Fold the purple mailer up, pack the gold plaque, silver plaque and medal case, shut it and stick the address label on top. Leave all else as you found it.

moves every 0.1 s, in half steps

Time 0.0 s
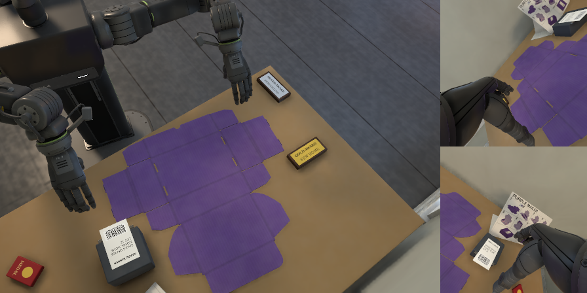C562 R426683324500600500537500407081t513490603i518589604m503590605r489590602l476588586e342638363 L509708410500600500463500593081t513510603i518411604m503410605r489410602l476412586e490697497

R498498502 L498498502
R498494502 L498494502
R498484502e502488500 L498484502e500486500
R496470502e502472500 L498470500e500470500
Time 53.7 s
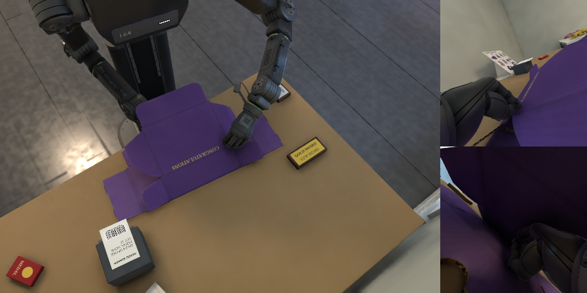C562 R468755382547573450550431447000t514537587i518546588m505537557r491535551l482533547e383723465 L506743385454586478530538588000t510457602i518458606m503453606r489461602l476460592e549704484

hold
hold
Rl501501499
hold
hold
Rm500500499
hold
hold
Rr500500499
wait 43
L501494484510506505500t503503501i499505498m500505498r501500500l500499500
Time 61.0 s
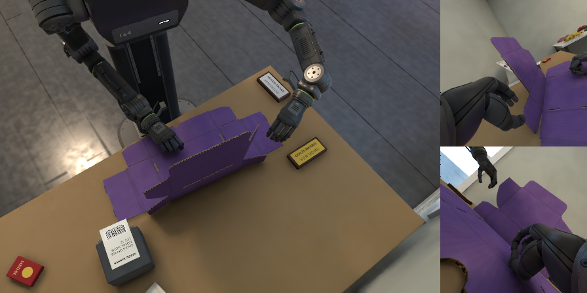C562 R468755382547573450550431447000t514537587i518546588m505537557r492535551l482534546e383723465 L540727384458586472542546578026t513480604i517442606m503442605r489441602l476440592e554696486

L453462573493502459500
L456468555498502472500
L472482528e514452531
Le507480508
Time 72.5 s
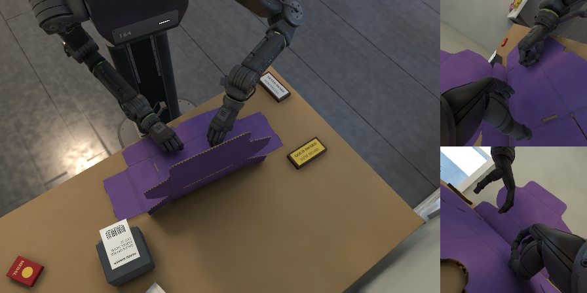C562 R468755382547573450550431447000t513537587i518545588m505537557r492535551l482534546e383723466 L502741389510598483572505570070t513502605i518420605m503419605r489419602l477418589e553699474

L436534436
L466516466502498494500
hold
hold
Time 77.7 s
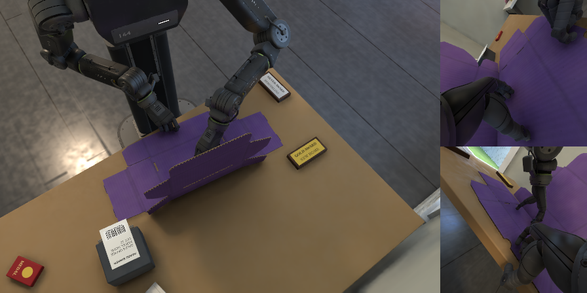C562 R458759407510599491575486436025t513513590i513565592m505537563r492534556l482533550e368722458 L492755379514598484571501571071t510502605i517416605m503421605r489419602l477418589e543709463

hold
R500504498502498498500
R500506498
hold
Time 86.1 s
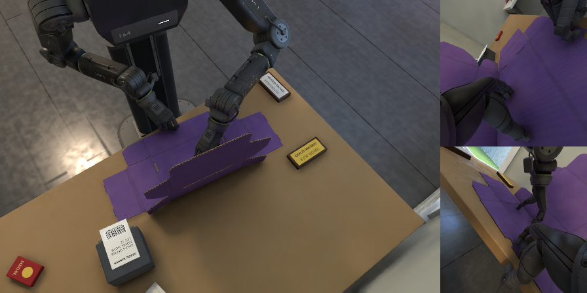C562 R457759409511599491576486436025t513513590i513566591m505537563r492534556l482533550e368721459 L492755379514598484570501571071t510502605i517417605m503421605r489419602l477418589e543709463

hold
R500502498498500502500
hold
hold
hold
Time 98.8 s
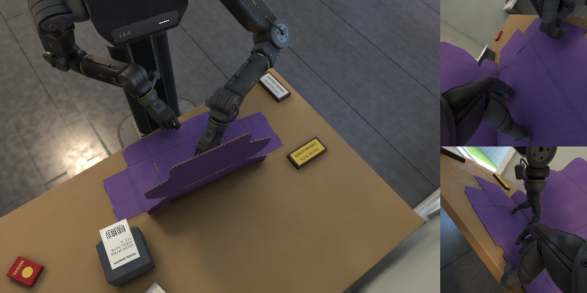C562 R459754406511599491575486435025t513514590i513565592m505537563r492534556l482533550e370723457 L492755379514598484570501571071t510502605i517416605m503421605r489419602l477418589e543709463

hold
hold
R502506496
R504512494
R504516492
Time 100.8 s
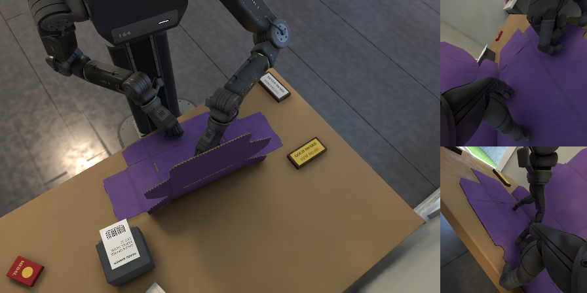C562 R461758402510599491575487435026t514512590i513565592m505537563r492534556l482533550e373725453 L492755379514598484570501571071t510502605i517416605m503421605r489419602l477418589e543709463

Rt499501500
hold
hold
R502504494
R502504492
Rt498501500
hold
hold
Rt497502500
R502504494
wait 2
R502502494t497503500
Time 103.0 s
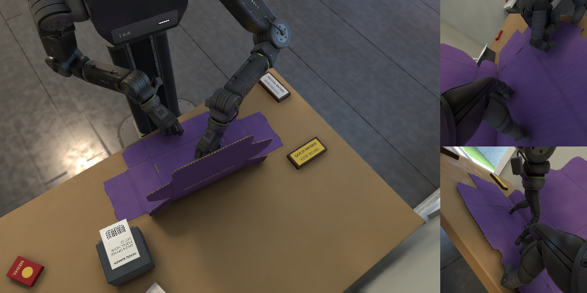C562 R462754401513598489575483436024t512515590i513565592m505537563r492534556l482533550e372725453 L492755379515598485570501571070t509501605i515416605m503421605r489419602l477418589e543709463

R505478490494496494500t500503499
R504478492494494494500t502498501
R505478490494492494500
R507476488495490492500
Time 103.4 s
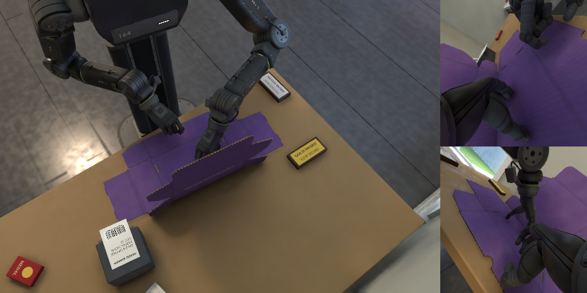C562 R463750399518597486576478439024t513514591i513565592m505537563r492534556l482533550e371725451 L492755378514598485570501571070t509501605i516416605m503421605r489419602l477418589e543709463

R509474485493490492500
R509474485493490490500t500499500
R509480487495490492500
R504488492
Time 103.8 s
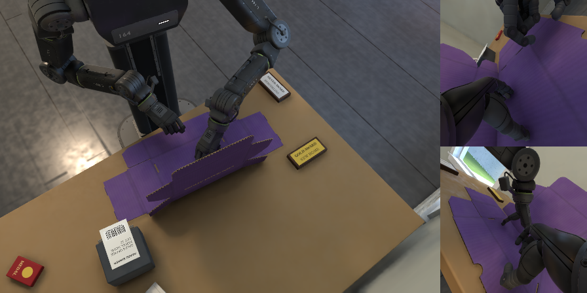C562 R465746397523596483578471445025t514513591i513565592m505537563r492534556l482533550e369726446 L492755378514598485570501571070t509501605i516416605m503421605r489419602l477418589e543709463

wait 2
R500500498
hold
R498498504
R486488525504508504500
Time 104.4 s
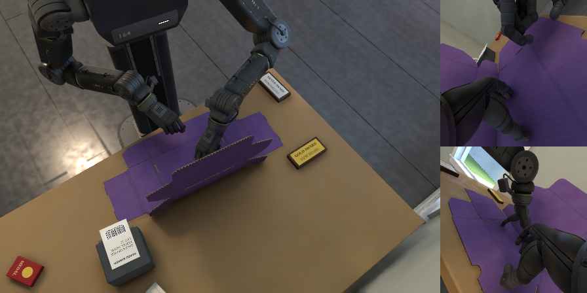C562 R465746397524596483579471446025t514513591i513565592m505537563r492534556l482533550e369726445 L492755378514598485570501571070t509501605i516416605m503421605r489419602l477418589e543709463

R475482545507516508500
R473502544509518513500
R482530531511514515500
R489552519511508515500
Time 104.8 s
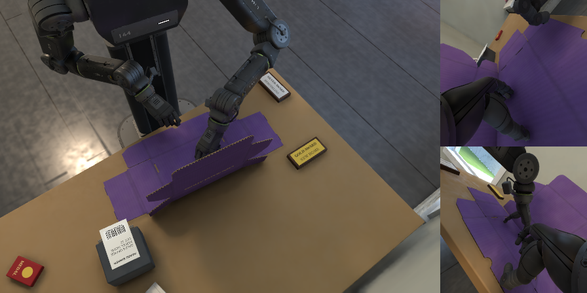C562 R461746404517598486575478438025t513513591i513565592m505537563r492534556l482533550e369724455 L492755379515598485570501571070t509501605i515416605m503421605r489419602l477418589e543709463

R493558514511506515500
R495542510
R498522506
R498508502
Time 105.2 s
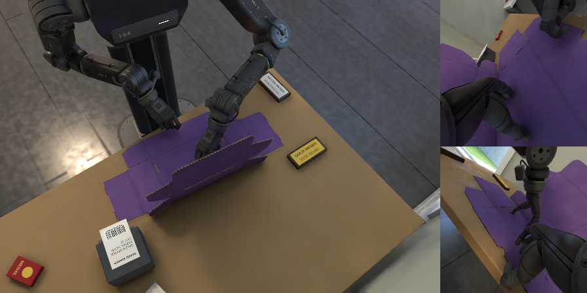C562 R459753406511599490575485435025t513513591i513565592m505537563r492534556l482533550e370723457 L492755379514598485570501571070t509501605i515416605m503421605r489419602l477418589e543709463

R498504498502500500500
R500502498
hold
hold
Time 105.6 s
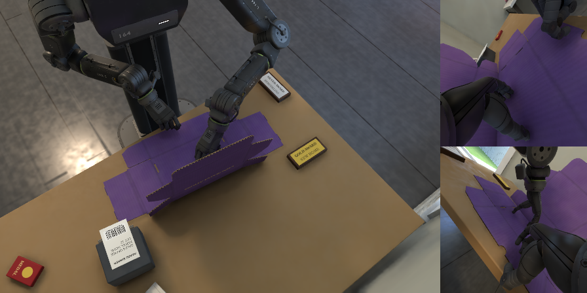C562 R459754406511599491575486435025t513513591i513565592m505537563r492534556l482533550e370723457 L492755378514598485570501571070t509501605i516416605m503421605r489419602l477418589e543709463

R502506496
R502510492
R505514490
R505516490
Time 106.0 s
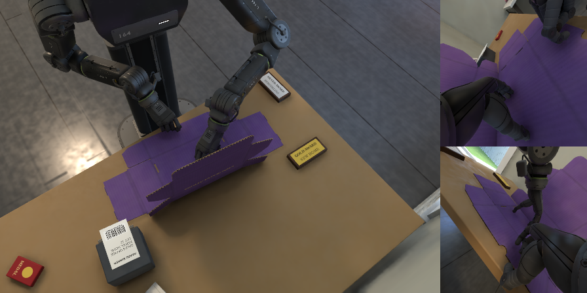C562 R460755405511599491575486435025t513513591i513565592m505537563r492534556l482533550e371724457 L492755379514598485570501571070t509501605i516416605m503421605r489419602l477418589e543709463

R505518490
R504518492
R502514494
hold
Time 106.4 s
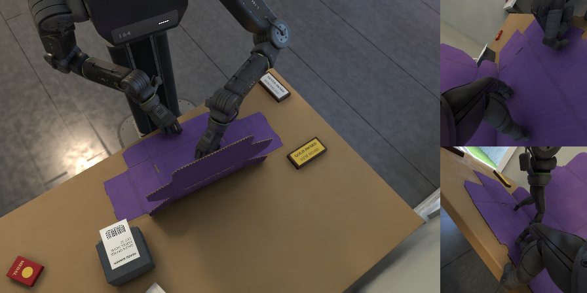C562 R460758404511599491575486435025t513513591i513565592m505537563r492534556l482533550e371724456 L492755378514598485570501571070t509501605i516416605m503421605r489419602l477418589e543709463

hold
hold
R502502492
R507502486
R509502483
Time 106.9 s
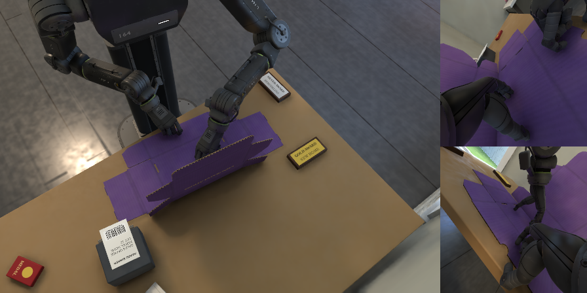C562 R461758403511599491575486435025t514513590i513565592m505537563r492534556l482533550e372724455 L492755379515598485570501571070t509501605i515416605m503421605r489419602l477418589e543709463

R509502483
Rt499500500
hold
hold
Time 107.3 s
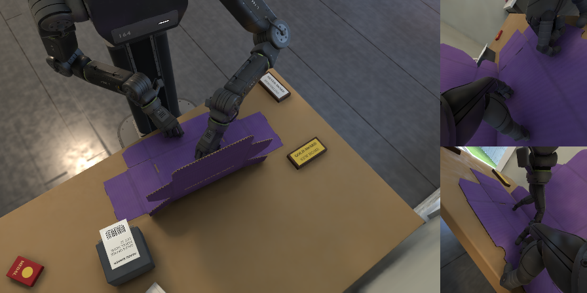C562 R462758402511599491575486435025t514513590i513565592m505537563r492534556l482533550e373725453 L492755379515598485570501571070t509501605i515416605m503421605r489419602l477418589e543709463

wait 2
R502504496
hold
R500502496
R500500496
R500496496
R502494496
R502492496
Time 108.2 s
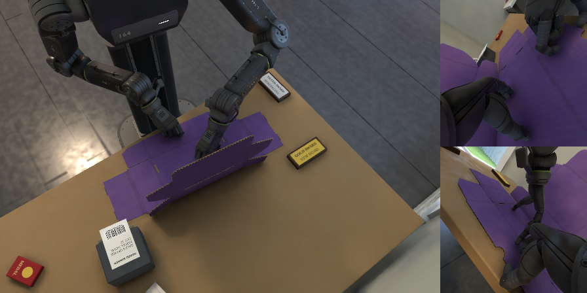C562 R462758401511599491575486435026t514512591i513565592m505537563r492534556l482533550e373726453 L492755379515598485570501571070t509501605i515416605m503421605r489419602l477418589e543709463

R502490494t498502500
R502486494498500498500
R504484492496500496500
R504484492496498496500t498503499
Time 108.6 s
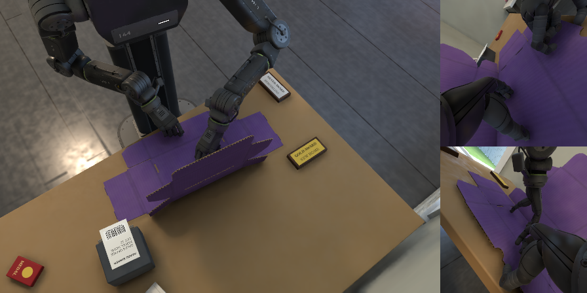C562 R462756401511599490574485435027t514511592i513565592m505537563r492534556l482533550e373726453 L492755379515598485570501571070t509501605i515416605m503421605r489419602l477418589e543709463

R505482490494498494500t498504498
R505480490494496494500
R505476488494494494500t498505497
R507476488494494494500t498506497
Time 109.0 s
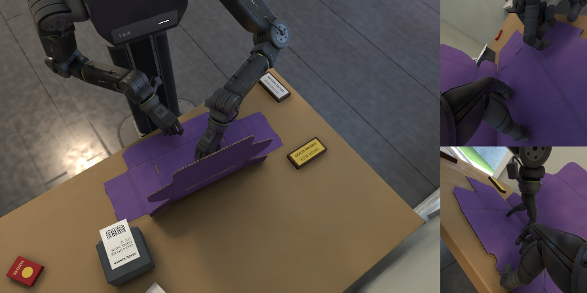C562 R463752400516598487575480437025t513514590i513565592m505537563r492534556l482533550e372725452 L492755378515598485570501571070t509501605i515416605m503421605r489419602l477418589e543709463

R507476488495492492500t499503498
R507474490493490492500t501499501
R507472488493488492500t501498501
R507474488495488492500
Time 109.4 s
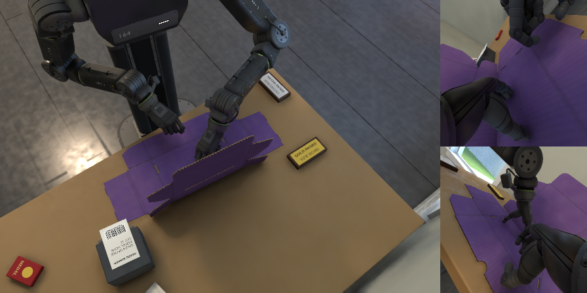C562 R464747398521596484578473443024t513514590i513565592m505537563r492534556l482533550e370726448 L492755378515598485570501571070t509501605i515416605m503421605r489419602l477418589e543709463

R507482490496492494500
Rt500499500
hold
hold
hold
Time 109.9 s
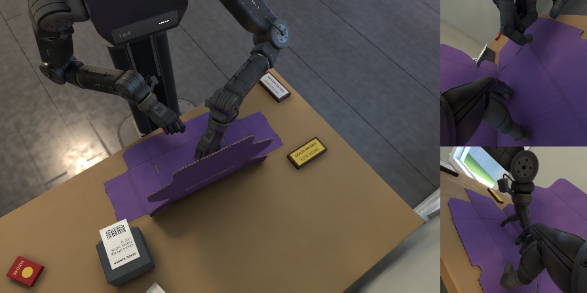C562 R465746397524596483579471445025t513513590i513565592m505537563r492534556l482533550e369726446 L492755378515598485570501571070t509501605i515416605m503421605r489419602l477418589e543709463

R486490525504508504500
R473484546507514508500
R471502550509516511500
R480530535509512513500
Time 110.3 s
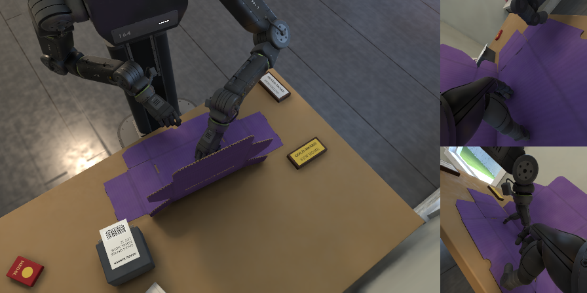C562 R461745404519597486576477439025t513513590i513565592m505537563r492534556l482533550e369724454 L492755378515598485570501571070t509501605i515416605m503421605r489419602l477418589e543709463

R489552519511508513500
R493558514511506513500
R496544508507504510500
hold
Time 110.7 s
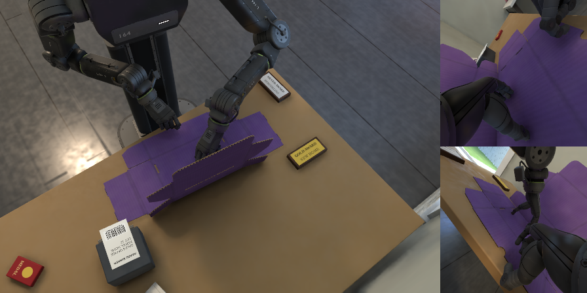C562 R459753406511599490575485435025t513513590i513565592m505537563r492534556l482533550e370723457 L492755378515598485570501571070t509501605i515416605m503421605r489419602l477418589e543709463

hold
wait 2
R500506496502500500500
R502510492
R503514490
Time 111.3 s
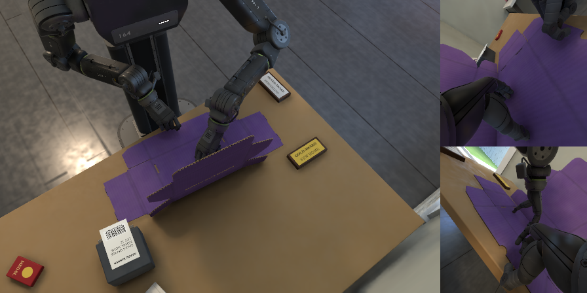C562 R459755406511599491575486435025t513513590i513565592m505537563r492534556l482533550e370723457 L492755378515598485570501571070t509501605i515416605m503421605r489419602l477418589e543709463

R505516490
R504518492
R504518494
R502514496
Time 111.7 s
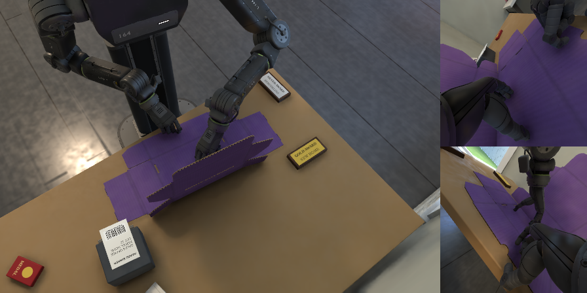C562 R460758405511599491575486435025t513513590i513565592m505537563r492534556l482533550e371724456 L492755378515598485570501571070t509501605i515416605m503421605r489419602l477418589e543709463

hold
hold
R500502498t502500500
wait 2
R504502492
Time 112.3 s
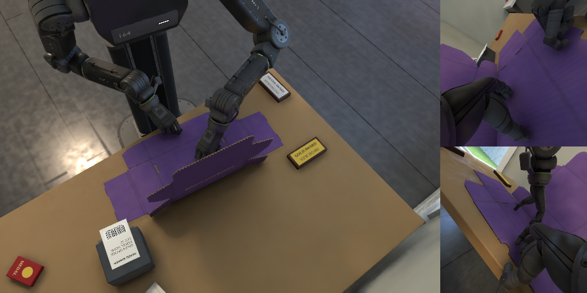C562 R460758404511599491575486435025t514513590i513565592m505537563r492534556l482533550e371724456 L492755378515598485570501571070t509501605i515416605m503421605r489419602l477418589e543709463

R507502488
R509502485t500500501e505508478
R509502483e502510472
Rt499500501
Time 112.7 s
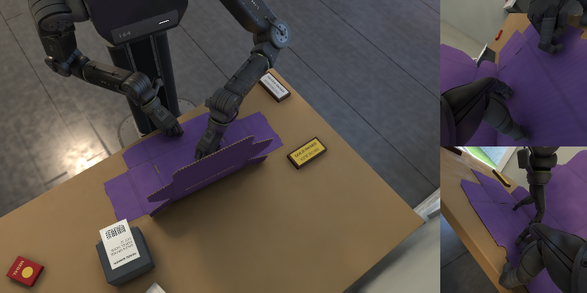C562 R462758402511599491575486435026t515513591i513565592m505537563r492534556l482533550e372725453 L492755378515598485570501571070t509501605i515416605m503421605r489419602l477418589e543709463

Rt498501500
Rt497501500
R500502496500500500500
hold
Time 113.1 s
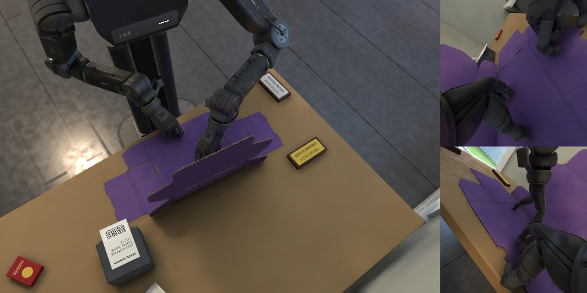C562 R462758402511599491575486435025t513514590i513565592m505537563r492534556l482533550e372726452 L492755378515598485570501571070t509501605i515416605m503421605r489419602l477418589e543709463

R500502498
R500502498
hold
R502502496t499499501
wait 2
R500500498
R500496496
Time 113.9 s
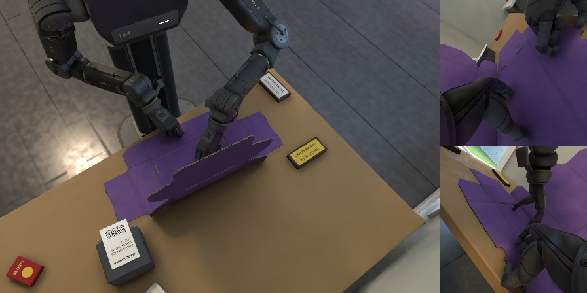C562 R462758401510599491575486435026t513513591i513565592m505537563r492534556l482533550e372726451 L492755378515598485570501571070t509501605i515416605m503421605r489419602l477418589e543709463

R500494496t500501500
R502492496
R502488494498500498500t500501499
R502486494496500496500
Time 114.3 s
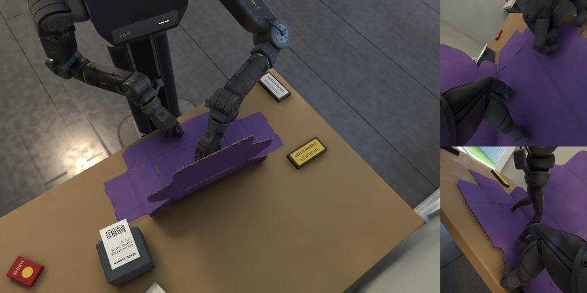C562 R462757401511599491575486435027t513512592i513565592m505537563r492534556l482533550e373726451 L492755378515598485570501571070t509501605i515416605m503421605r489419602l477418589e543709463

R502484494496500496500
R504484492496498496500
R505482490496496494500t499503498
R507478490494496494500
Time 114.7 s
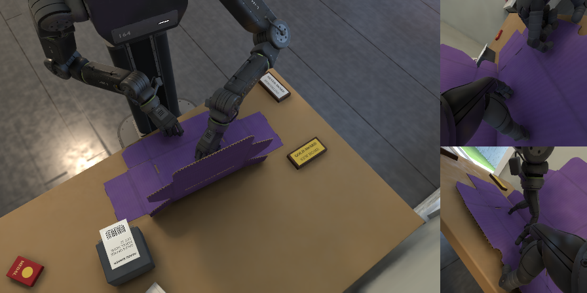C562 R462754400514598489575482436028t515511592i513565592m505537563r492534556l482533550e372726451 L492755378515598485570501571070t509501605i515416605m503421605r489419602l477418589e543709463

R507476490494494494500t500504497
R507476490494494494500t499502499
R505476490495492492500
R507474488493490490500t500499501
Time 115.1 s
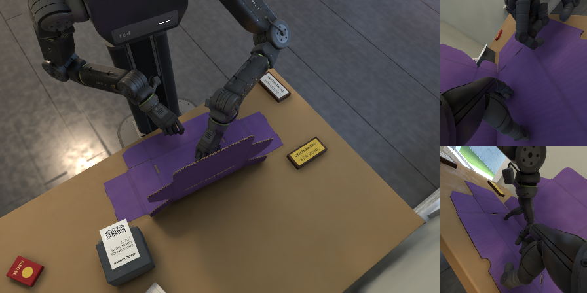C562 R464749398519597486576476440024t513514590i513565592m505537563r492534556l482533550e370726448 L492755378515598485570501571070t509501605i515416605m503421605r489419602l477418589e543709463

R509474487493488490500t500499501
R507480486495490492500
R505488490
hold
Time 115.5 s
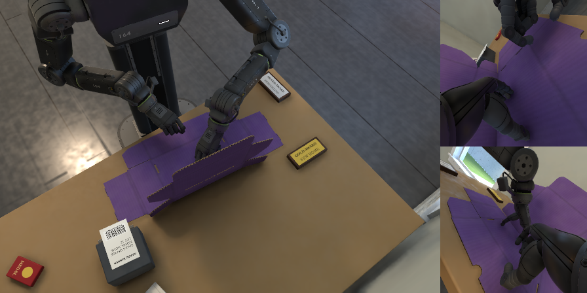C562 R465746396524596484578471445025t513513591i513565592m505537563r492534556l482533550e368726444 L492755378515598485570501571070t509501605i515416605m503421605r489419602l477418589e543709463

hold
R500500500
R500500500
B499501500
B493507496
B482517490
